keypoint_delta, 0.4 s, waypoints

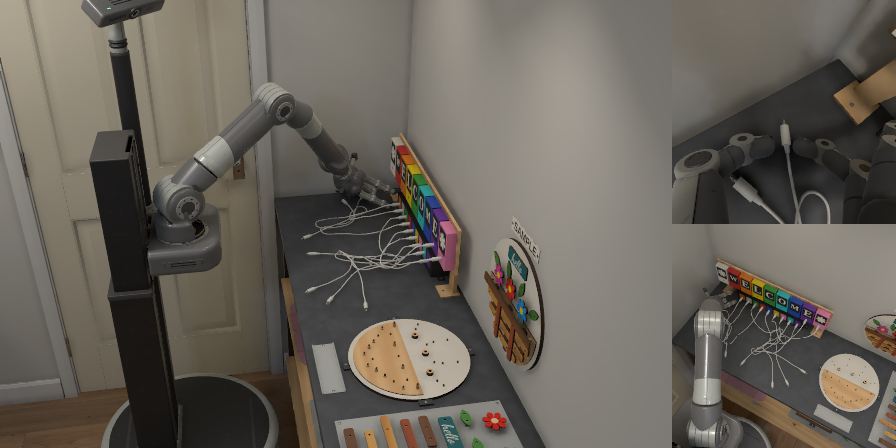R 84 1282 2392, 36 79 49, 88 -11 -46, 21, tips 0 -23 158, 30 125 157, 0 21 161, -30 125 157. Base. Camera 2144, 0 50 86, 100 1 0

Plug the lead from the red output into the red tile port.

R503505500498501500506498497t500500500i500501500m500501500r500500500 B500500500
